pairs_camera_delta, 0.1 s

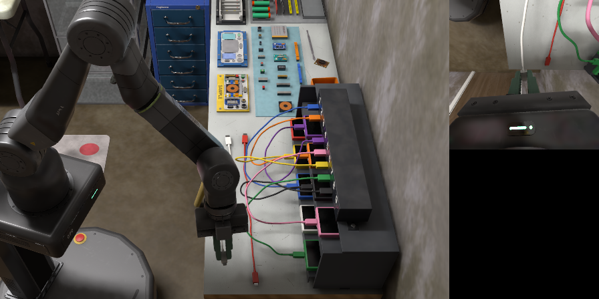R -3 236 1206, 5 85 52, 99 -10 8, 12. Camera 1158, 0 -65 -76

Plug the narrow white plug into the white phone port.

position x=+3 y=-28 z=-9 rotation rx=+0.0 ry=-6.2 rz=-7.2 grip=-12
